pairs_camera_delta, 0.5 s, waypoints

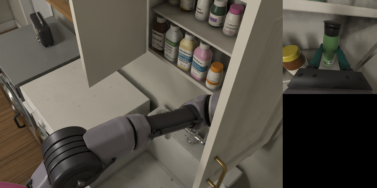R 395 4 879, 85 -17 50, 49 63 -60, 40. Camera 1204, 0 -69 -72

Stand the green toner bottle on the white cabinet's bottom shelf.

position x=+3 y=+5 z=+8 rotation rx=+0.1 ry=+0.1 rz=-0.1 grip=-40
